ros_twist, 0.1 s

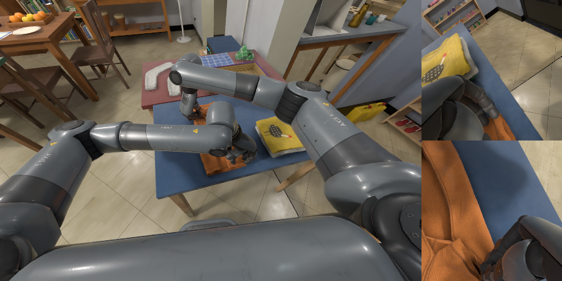R 592 2 33, 30 -38 -88, -55 68 -48, 0, tips 15 42 125, 24 49 125, 6 54 126, -13 47 121. L 349 -139 29, -11 12 -99, -13 98 14, 31, tips 17 -23 124, 26 -71 125, 6 -71 124, -15 -71 121. Camera 122 -7 499, 57 -6 -82, -10 -99 0

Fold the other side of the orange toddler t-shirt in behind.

right_twist: {linear: {x: 0.000, y: 0.000, z: 0.000}, angular: {x: 0.00, y: 0.00, z: 0.00}}
right_gripper: {position: 0.000}
right_thumb: {thumb_x: 0.000, thumb_y: 0.000, thumb_z: 0.000}
right_index: {index_x: 0.000, index_y: 0.000, index_z: 0.000}
right_middle: {middle_x: 0.000, middle_y: 0.000, middle_z: 0.000}
right_ring: {ring_x: 0.000, ring_y: 0.000, ring_z: 0.000}
left_twist: {linear: {x: 0.000, y: -0.001, z: 0.013}, angular: {x: 0.00, y: 0.00, z: 0.00}}
left_gripper: {position: 0.030}
left_thumb: {thumb_x: -0.001, thumb_y: -0.017, thumb_z: -0.002}
left_index: {index_x: -0.004, index_y: 0.010, index_z: 0.000}
left_middle: {middle_x: 0.000, middle_y: 0.010, middle_z: 0.000}
left_ring: {ring_x: 0.000, ring_y: 0.000, ring_z: 0.000}
